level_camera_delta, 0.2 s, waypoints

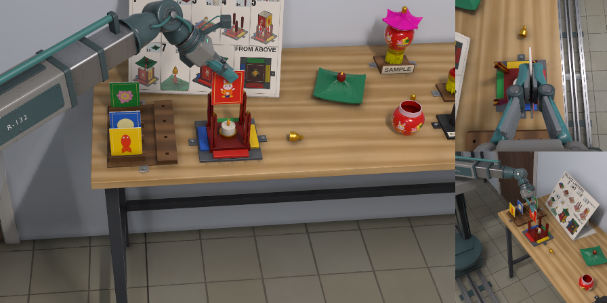R 42 1046 1460, 69 72 8, 12 0 -99, 1. Base. Camera 1284, 2 66 75, 100 -3 0

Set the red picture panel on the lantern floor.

R510513495500500500499 B500500500
